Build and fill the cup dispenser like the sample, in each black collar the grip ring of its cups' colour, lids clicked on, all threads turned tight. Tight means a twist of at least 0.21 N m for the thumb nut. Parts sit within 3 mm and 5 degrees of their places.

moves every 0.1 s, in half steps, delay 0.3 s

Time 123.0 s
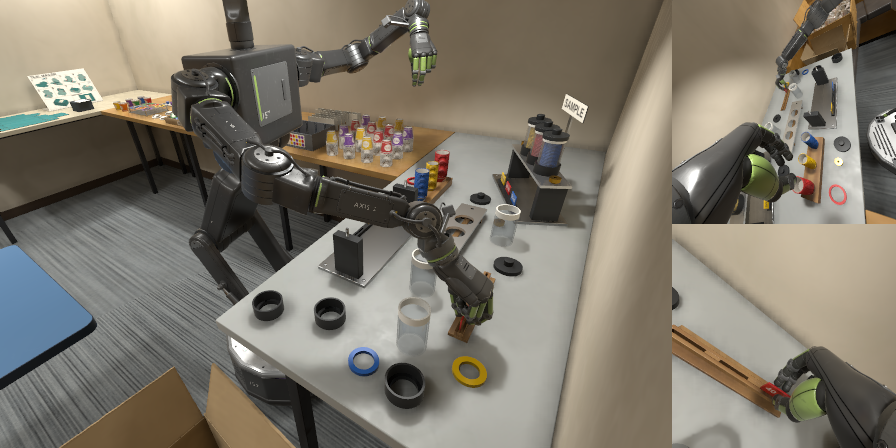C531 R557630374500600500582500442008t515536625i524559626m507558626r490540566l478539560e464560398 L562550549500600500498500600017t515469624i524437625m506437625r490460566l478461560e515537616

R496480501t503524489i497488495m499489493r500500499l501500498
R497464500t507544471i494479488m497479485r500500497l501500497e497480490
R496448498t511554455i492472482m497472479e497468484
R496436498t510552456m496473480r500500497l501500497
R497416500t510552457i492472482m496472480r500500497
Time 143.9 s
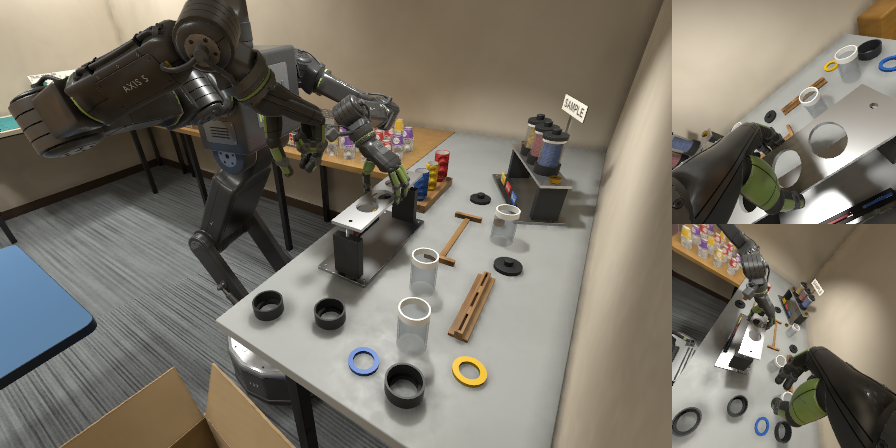C531 R481550383500600501580500560018t515530624i524563625m506563625r490540566l479539560e395526381 L522600451499600500419499559073t515496625i521407626m504407625r487407622l472410609e533570534

Lt500467496i500518500m500510499r501505500
Lt502450489i499527498m501514498r500507500
Lt502452490
Lt502453490i499526498l500501500
Lt502456492i500525499
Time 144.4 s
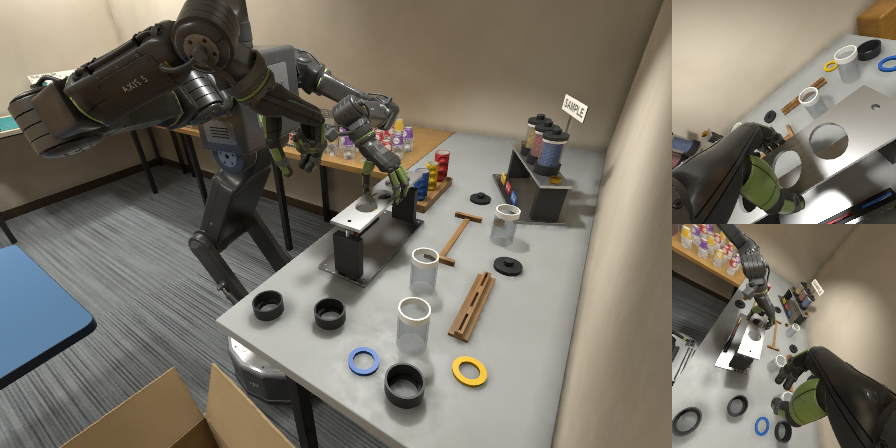C531 R481550383500600501580500560018t515530624i524563625m506563625r490540566l479539560e395526381 L522600451499600500419499559074t515496625i521408626m504407625r488407622l472410609e533570535

Lt502459493i500523499m500513499
Lt501464495i500520499m500511499r500506500
Lt501467496i499519500m500510500r500505500
L498498504
L497502503t500467496i500518500
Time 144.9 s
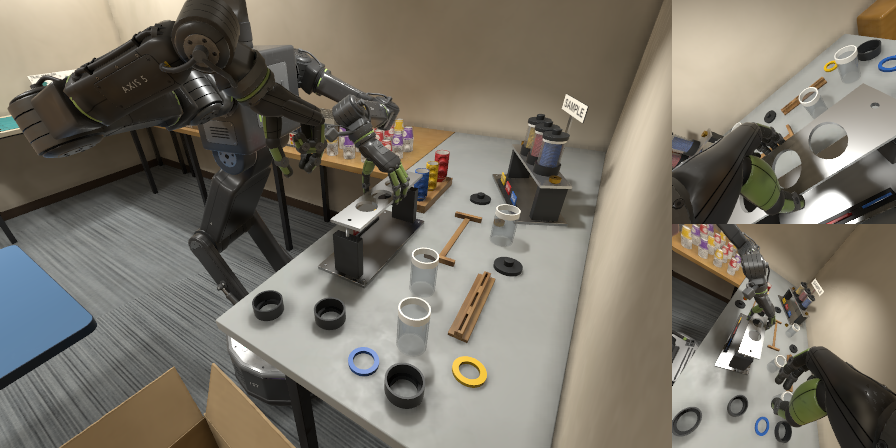C531 R481550383500600501580500560018t515530624i524563625m506563625r490540566l479539560e395526381 L522600451499600500419499559074t515496625i521408626m504407625r488407621l472411609e533570535

L494504502502502499500t500469497i500518500m500510499
L494506502t500471497i500517500
L494506502t500472497i500516500m500509499
L497506503t500473498
L498502501i500515500
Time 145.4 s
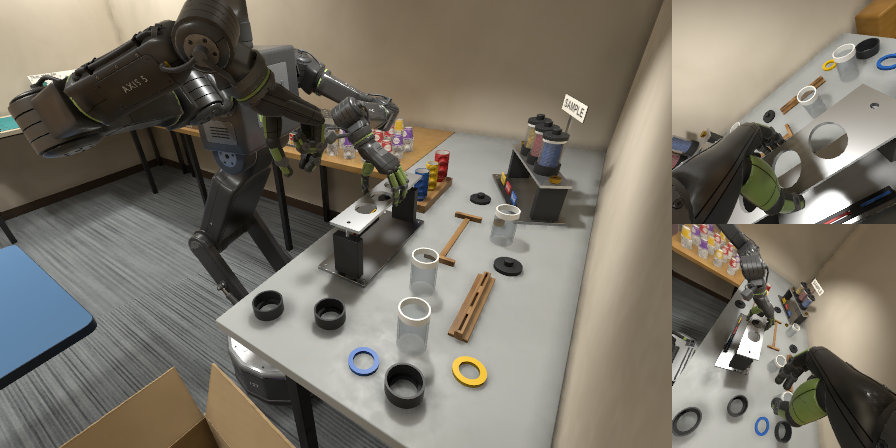C531 R481550383500600501580500560018t515530624i524563625m506563625r490540566l479539560e395526381 L521601451500600501420499560074t515497625i521408625m504407625r487407621l472411609e533570534

L501500502t500475499i500514501m500507500
L498498501t500476499i500513501r501504500
L495498504t500472498i500514500m500508500
L494498505t500466496i499518499m500510499r500505500
L495496507t501461495i499520499m500511499r500506501
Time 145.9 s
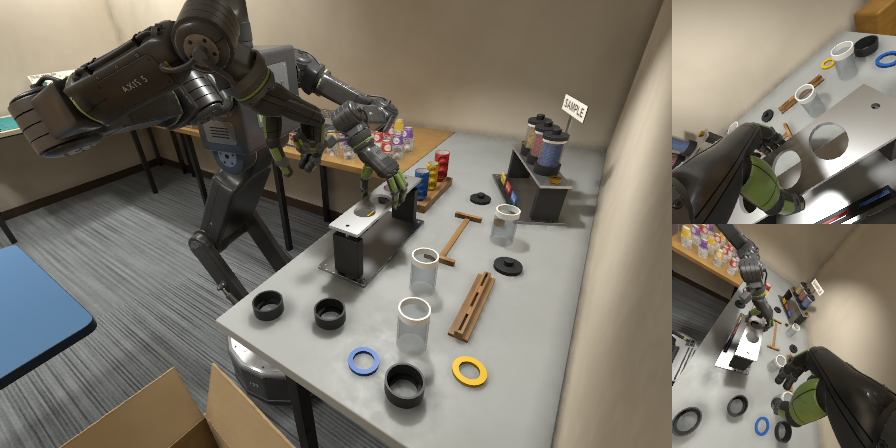C531 R481550383500600501580500560018t515530624i524563625m506563625r490540566l479539560e395526381 L521604450500600501420499560075t515498625i521408626m504408625r488408621l472411609e532571534

L498496507t501463495
L499496506t501466496i500519500
L503496503t501469497i500517500m501510499r500505500
L501496502t501472498i500516501m501509500r500504500
L500496500t501473498i500515500
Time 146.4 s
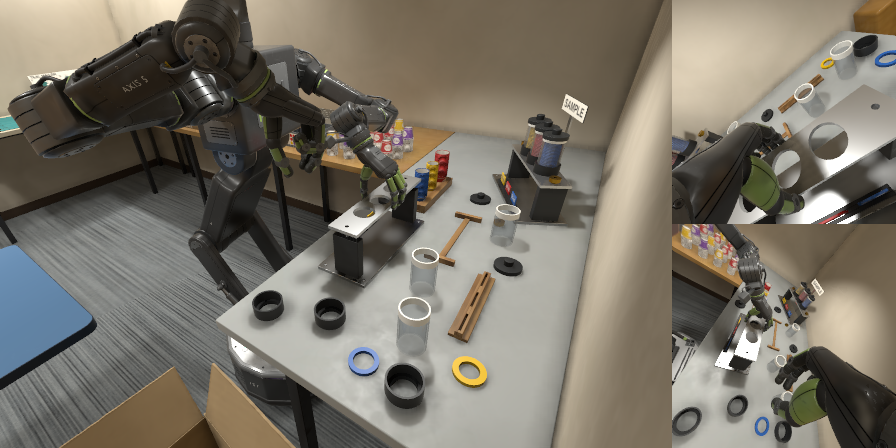C531 R481550383500600501580500560018t515530624i524563625m506563625r490540566l479539560e395526381 L521604451500600501420499560074t514496625i521408625m504407625r488407622l472411609e532572535

L498496501
L498496504t501469497i499517500m500510499
L498498504t501467497i499518500r500505500
Lt501468497
Lt501469497i500517500
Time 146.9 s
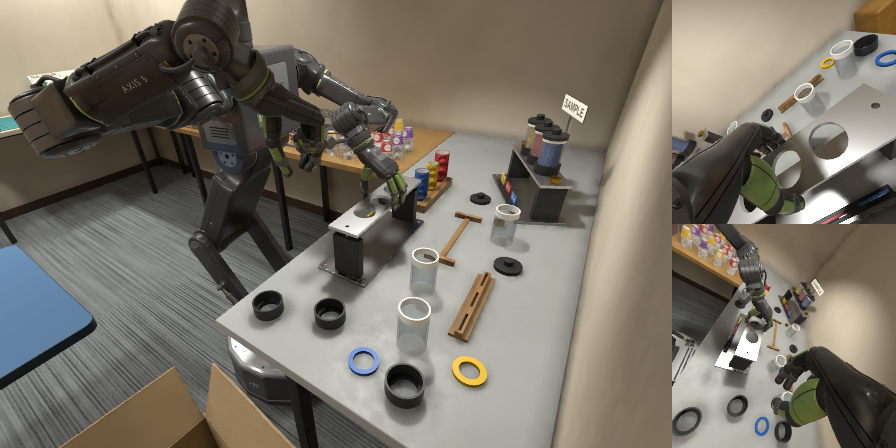C531 R481550383500600501580500560018t515530624i524563625m506563625r490540566l479539560e395526381 L521604451500600501420499560074t515497625i521408625m504407626r488407622l472411609e532572535

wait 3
Lt501470497i499516500m500509499
hold
hold
L500502503t501471498
L498510501500500497500
L498514501t501472498
L498512501t501471498
L500506503t501470497
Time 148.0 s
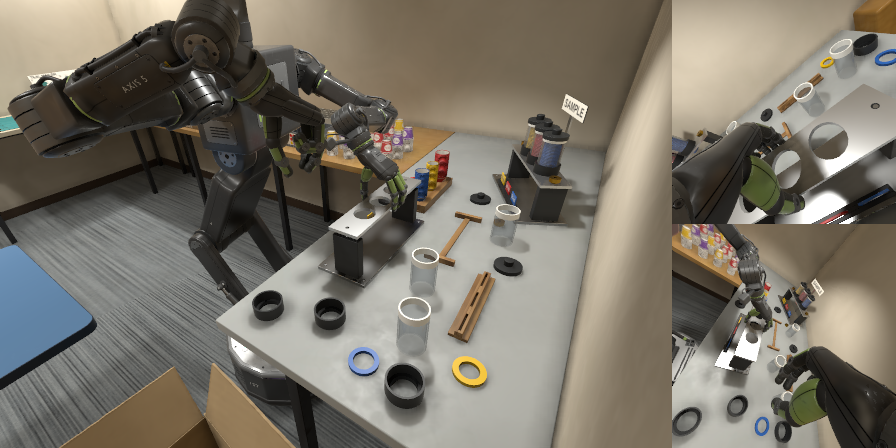C531 R481550383500600501580500560018t515530624i524563625m506563625r490540566l479539560e395526381 L521606451500600501420500560074t515497625i521408625m504407625r488407621l472411609e532573535

L500502503
hold
hold
hold
Lt501472498i500515500m500508500
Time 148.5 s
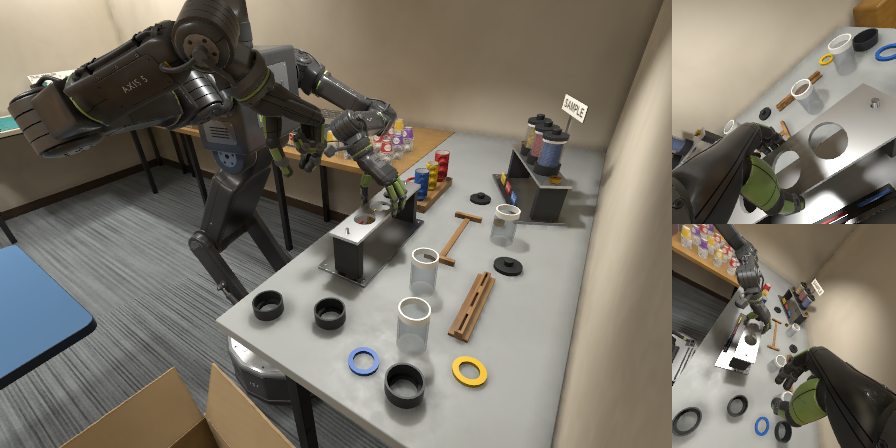C531 R481550383500600501580500560018t515530624i524563625m506563625r490540566l479539560e395526381 L521609450501600501420500560074t515497625i521408625m504407625r488407621l472411609e531574535

hold
Lt501473498i500514500
L498498504
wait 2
L500500503t501480500i500511501m500506500r500503500
L500498503t500493500i500504500m500502500r500501500
Lt500501500i500499500m500499500r500499500l500499500
Lt500503500i500497500m500497500r500497500l500497499
Lt500505500i500495500m500495500r500495500l500496499
Lt500512499i500491500m500488500r500490500l500488494
Lt500510499i500492500m500492500r500491500l500489495
hold
Lt500501500
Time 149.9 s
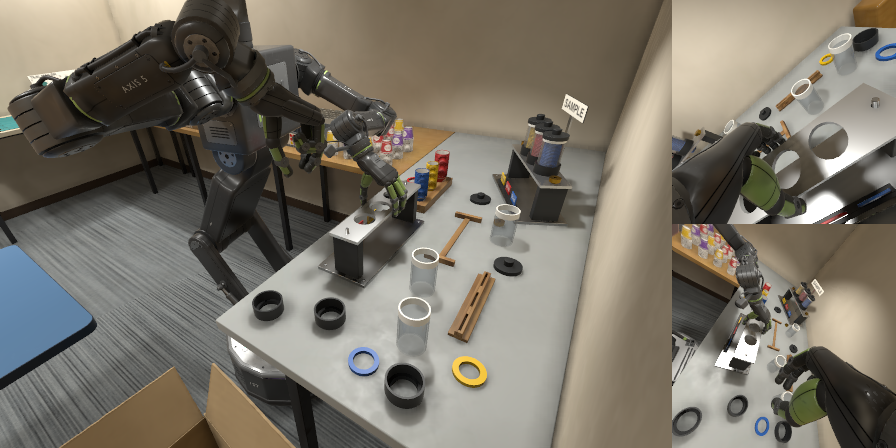C531 R481550383500600501580500560018t515530624i524563625m506563625r490540566l479539560e395526381 L521609450501600501420500560084t515502624i521403625m504403625r487403621l472407608e531574535

Lt500499500
hold
L500496503
L500492503
L500482503e505486493
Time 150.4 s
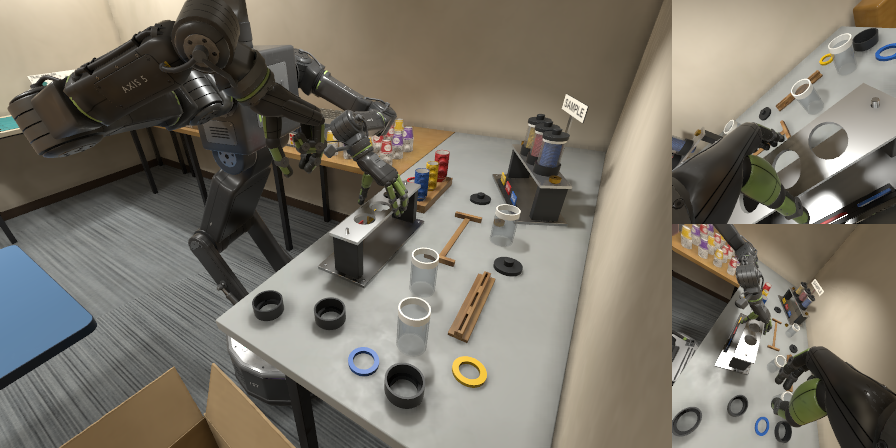C531 R481550383500600501580500560018t515530624i524563625m506563625r490540566l479539560e395526381 L521609450501600501420500560096t515511623i521397625m504396625r487396621l472397603e531574535

L497472503
L497466503
L500466503
L500476503
hold
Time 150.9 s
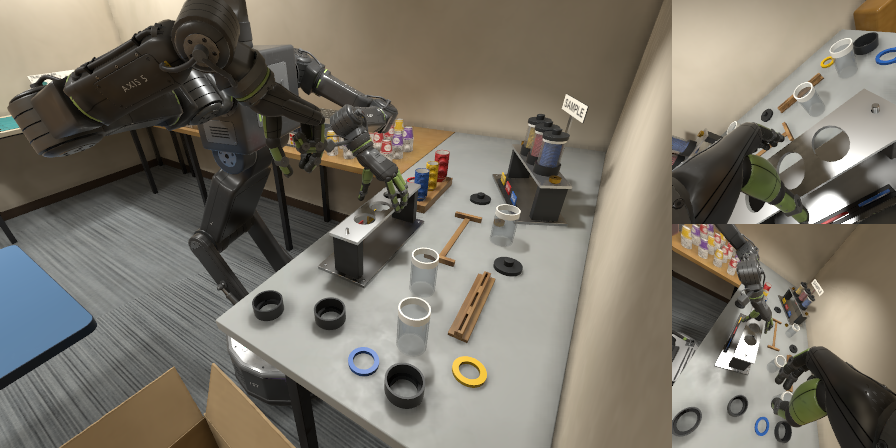C531 R481550383500600501580500560018t515530624i524563625m506563625r490540566l479539560e395526381 L521604450501600501420500560096t515510623i521397625m504396625r487396621l472397603e532571534

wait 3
Lt500501500i500499500m501499500r500508501l500501501
Li501498499r500537495l502520506
Lt500502500i502497499m502498500r502561469l505551497
Lm502498500r503553451l507561470
Lr502526452l505541452
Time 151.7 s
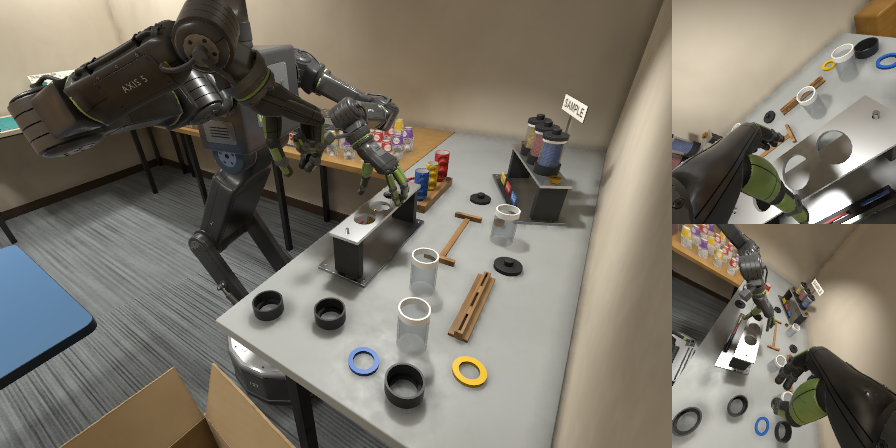C531 R481550383500600501580500560018t515530624i524563625m506563625r490540566l479539560e395526381 L521601451501600501420500560096t515510624i521397625m504396625r487400622l472399604e533570534

Lt501501500r501505473l502514463
Ll500500482
hold
Lr500500499l500499497
L502484512t500488501i500515501m500511500
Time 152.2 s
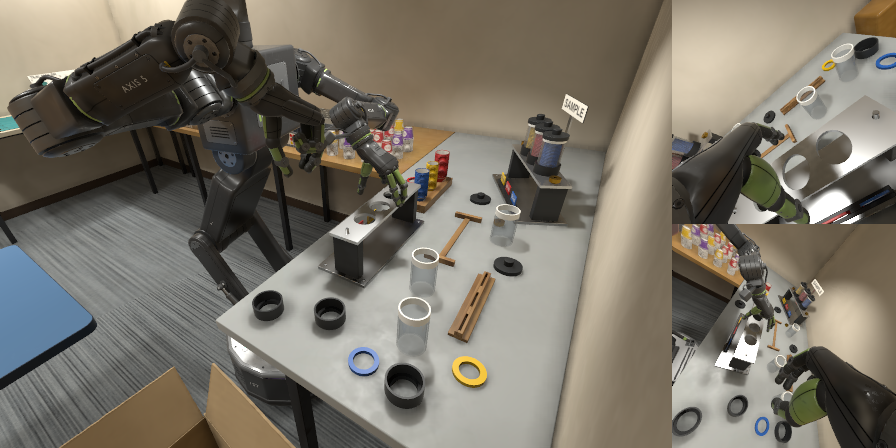C531 R481550383500600501580500560018t515530624i524563625m506563625r490540566l479539560e395526381 L521601451501600501420500560096t515512623i523394624m506394625r490460569l479462566e533570534

L509460529500504500500t500487501m500512500
L519452554500510500500t500486501i500513500m500511500r500500499l501500499
L531462584500516500500i501511500m500512500
L536476603498520501500i501513500m500512500e524482620
L537488607498520501500i500511500m500512500e513480632
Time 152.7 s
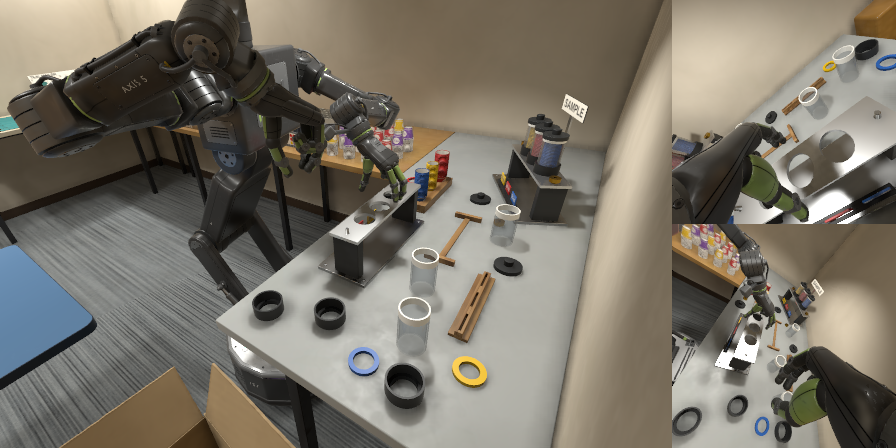C531 R481550383500600501580500560018t515530624i524563625m506563625r490540566l479539560e395526381 L522597453501600501420500561085t515505624i523406626m506403625r490460567l478461560e534569536

L538494609500520500500t499498498i500505500m500505500
L539498606500520500500t499492499i500502500m500505500
L539500606501520502500t500489500m500504500
L539500606501520502500t500494500i500504500m500505499
L537502607500520500500t502475496i499514498m500515496r500499498l500500498
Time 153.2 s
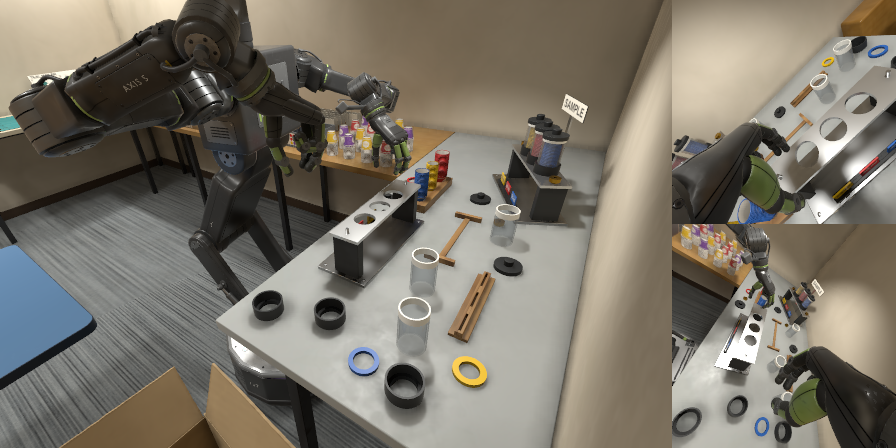C531 R481550383500600500580500560018t515530624i524563625m506563625r490540566l479539560e395527381 L532592481501600501434500575059t515494624i524421625m506418626r490460566l479461559e536563576

L538504609498518501500t500495500i499503500m500503500r500499500l500499500
L540506607498518501500t500501500i500496500m500497501r500500501l500500501
L540512607500520500500l500500501
L535530596500518500500
L528558578500514500500
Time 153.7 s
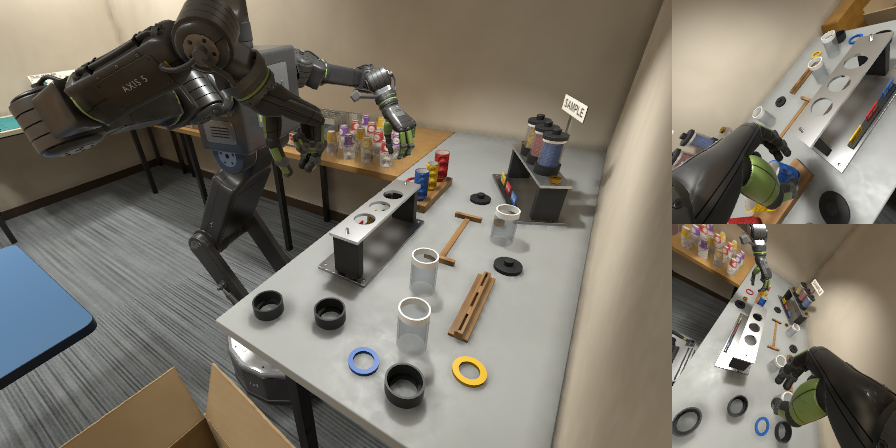C531 R481550383500600501580500560018t515530624i524563625m506563625r490540566l479539560e395527381 L541593507500600500447500585028t516474623i523431624m506430623r490460565l479461558e525554604

L519584554500510500500
L510600528502506499500
L503600510
L500586503
L498560501
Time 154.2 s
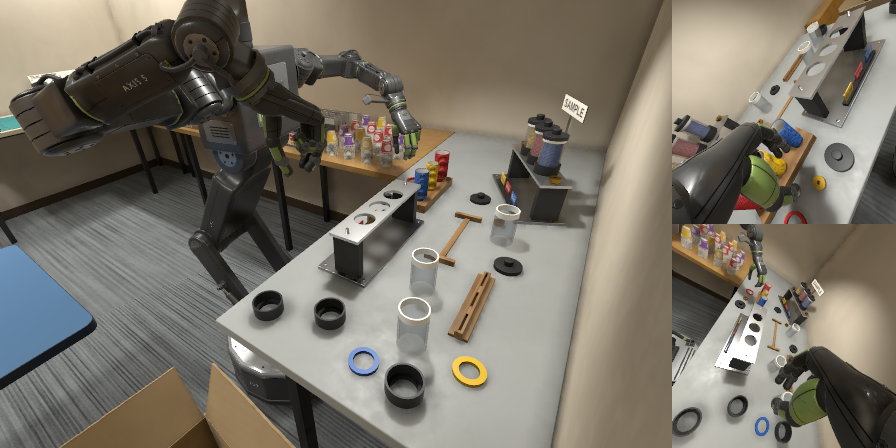C531 R481550383500600500580500560018t515530624i524563625m506563625r490540566l479539560e395526381 L550605529500600500460500591046t515484624i524423625m506423625r490460566l479461560e510543620

L497524500
L497502500
L498498501
hold
hold
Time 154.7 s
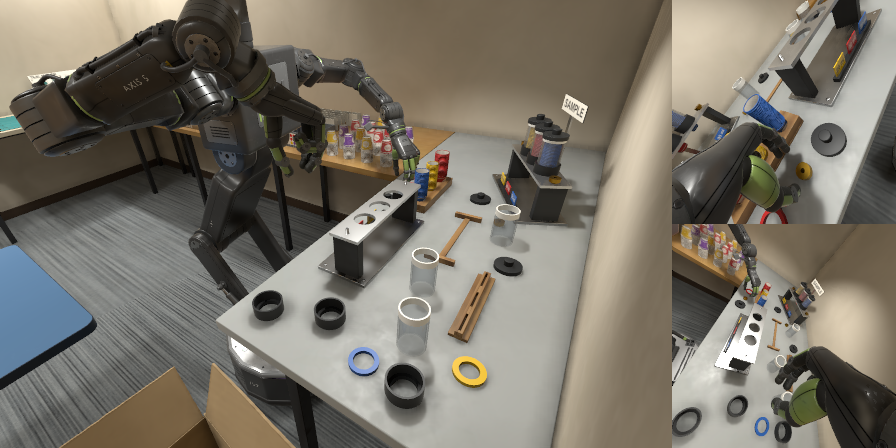C531 R481550383500600500580500560018t515530624i524563625m506563625r490540566l479539560e395526381 L550625530500600500460500592046t515484624i524423625m506423625r490460566l479461560e511550618

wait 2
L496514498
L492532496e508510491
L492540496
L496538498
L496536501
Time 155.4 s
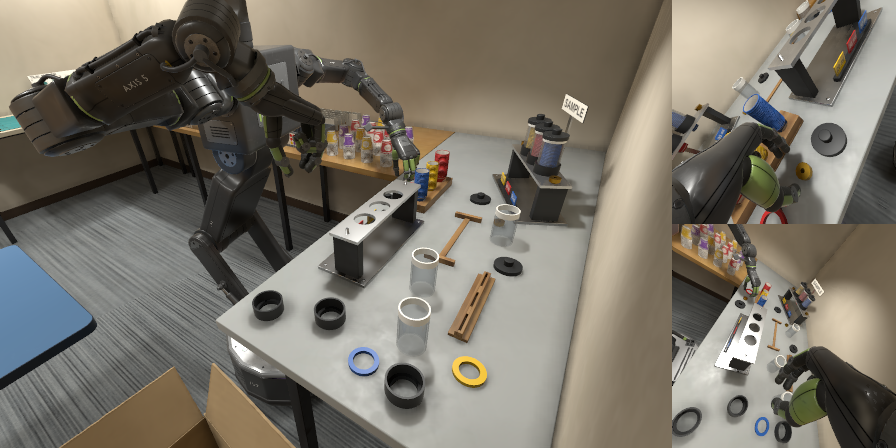C531 R481550383500600500580500560018t515530624i524563625m506563625r490540566l479539560e395526381 L550627530500600500460500592046t515484624i524422625m506423625r490460566l479461560e512551617

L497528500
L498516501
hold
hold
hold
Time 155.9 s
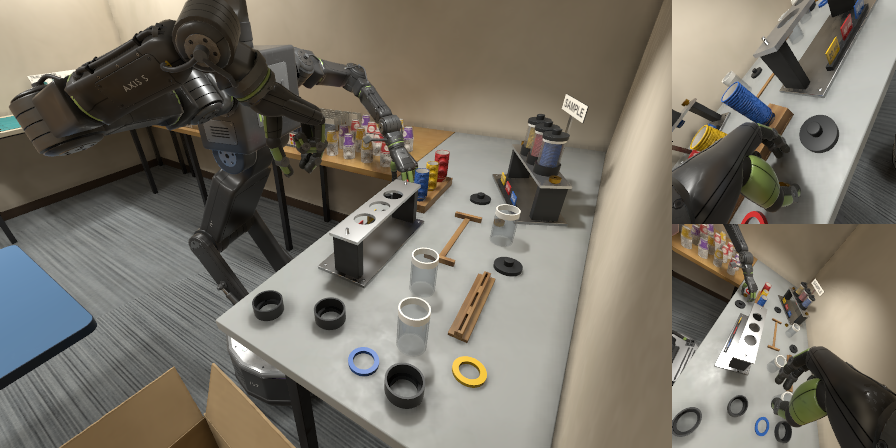C531 R481550383500600500580500560018t515530624i524563625m506563625r490540566l479539560e395526381 L549636529500600500460500592046t515484624i524422625m506423625r490460566l479461560e513555615

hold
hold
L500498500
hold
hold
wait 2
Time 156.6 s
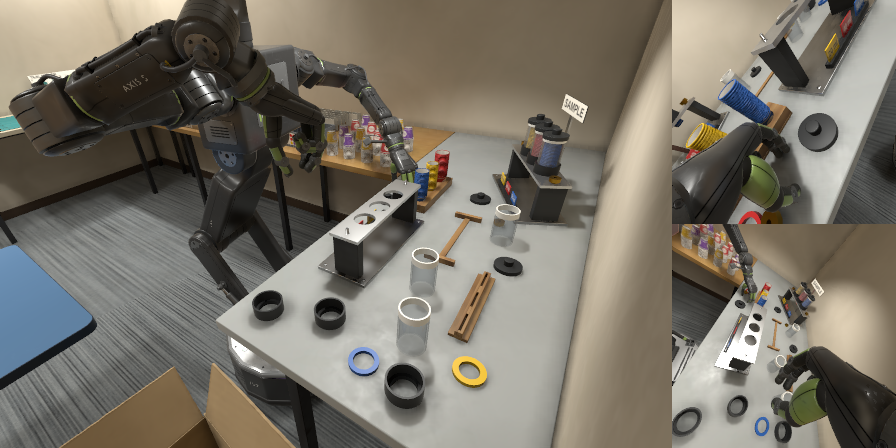C531 R481550383500600500580500560018t515530624i524563625m506563625r490540566l479539560e395526381 L549637529500600500460500592046t515484624i524422625m506423625r490460566l479461560e513555615

L498494501
L498474501
L498450501
L498442501498500501500
L497446500
L498466501
hold
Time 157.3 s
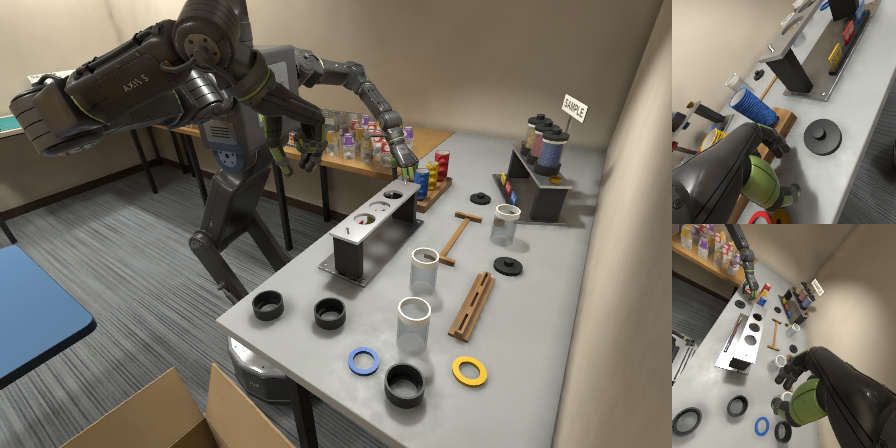C531 R481550383500600500580500560018t515530624i524563625m506563625r490540566l479539560e395526381 L549630529500600500460500592046t515484624i524422625m506423625r490460566l479461560e513553616

L498498501
L498498501
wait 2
L508486522
L518476547
L528476568
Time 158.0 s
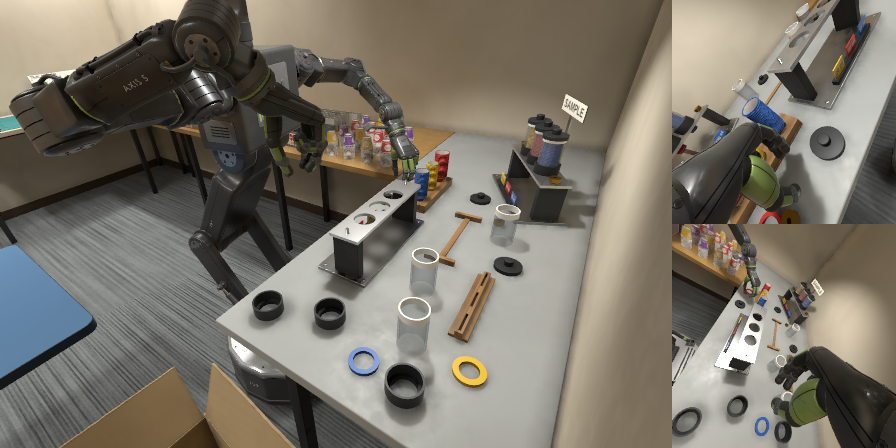C531 R481550383500600500580500560018t515530624i524563625m506563625r490540566l479539560e395526381 L549624529500600500460500592046t515484624i524422625m506423625r490460566l479461560e512550617

L531484578
L523506559
L511526529
L502522509
L500508503
